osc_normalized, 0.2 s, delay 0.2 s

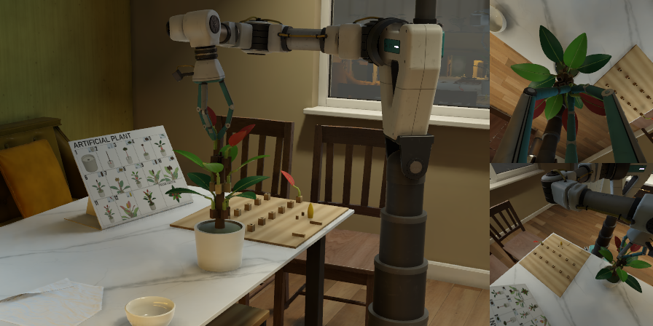R 497 -117 354, -10 4 -99, -44 -90 1, 2, tips 0 -8 199, 5 3 199, -8 4 199. Base. Camera 656 1736 698, -13 -97 -22, -99 13 1

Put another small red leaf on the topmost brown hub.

[-0.003, 0.000, -0.001, 0.000, 0.000, 0.000, 1.00, 0.000, 0.000, 0.000, 0.000, 0.000, 0.000, 0.000, 0.000, 0.000, 0.000, 0.000, 0.000]
